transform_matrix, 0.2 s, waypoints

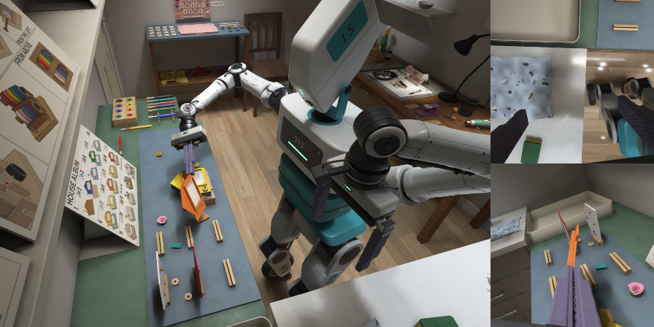R 433 -216 183, 30 88 -37, 80 -44 -40, 1. L 287 334 403, 0 0 -100, 0 -100 0, 128. Base. Camera 634 570 912, -36 -67 -65, -89 45 3
right matrix: 0.515 0.803 0.300 0.433 0.176 -0.442 0.879 -0.216 0.839 -0.400 -0.369 0.183; gripper: 0.001
left matrix: 1.000 0.000 0.001 0.287 0.000 -1.000 -0.001 0.334 0.001 0.001 -1.000 0.403; gripper: 0.128
base: 0.000 0.000 0.000

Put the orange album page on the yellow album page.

right matrix: 0.591 0.727 0.351 0.444 0.038 -0.459 0.887 -0.237 0.806 -0.511 -0.299 0.180; gripper: 0.000
left matrix: 1.000 0.000 0.001 0.287 0.000 -1.000 0.000 0.334 0.001 0.000 -1.000 0.403
